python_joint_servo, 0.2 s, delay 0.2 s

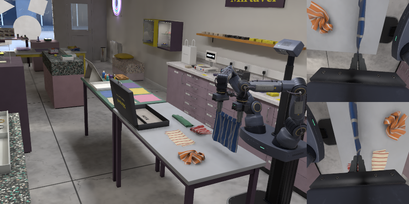R joints 4 31 46 79 -37 93 -47, 467 -102 1126, 0 0 -100, 100 0 0, 2. L joints -13 26 18 79 -25 87 -56, 467 102 1125, 0 0 -100, -100 0 0, 2. Torso joints 517. Base. Camera 1730 1428 1774, -42 -86 -30, -90 43 4
right.servo_j([0.076, 0.549, 0.806, 1.371, -0.651, 1.623, -0.828])
right.gripper.move(0.002)
left.servo_j([-0.224, 0.455, 0.315, 1.375, -0.438, 1.520, -0.986])
left.gripper.move(0.002)
torso.move(0.517)
base.move(0.000, 0.000, 0.000)

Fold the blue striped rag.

right.servo_j([0.020, 0.692, 0.749, 1.171, -0.730, 1.657, -0.903])
right.gripper.move(0.000)
left.servo_j([-0.215, 0.605, 0.291, 1.179, -0.474, 1.546, -1.047])
left.gripper.move(0.000)
